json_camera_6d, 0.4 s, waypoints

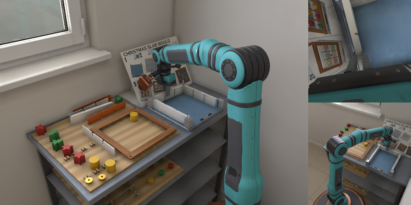R 65 -51 1453, 10 80 59, 69 37 -62, 15. Camera 753, 1 -86 -51
{"arm": {"position": [0.065, -0.051, 1.453], "rotation": [0.713, -0.473, 0.517, 0.693, 0.367, -0.620], "gripper": 0.015}}

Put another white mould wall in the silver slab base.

{"arm": {"position": [0.065, -0.042, 1.458], "rotation": [0.713, -0.473, 0.517, 0.693, 0.368, -0.620], "gripper": 0.008}}
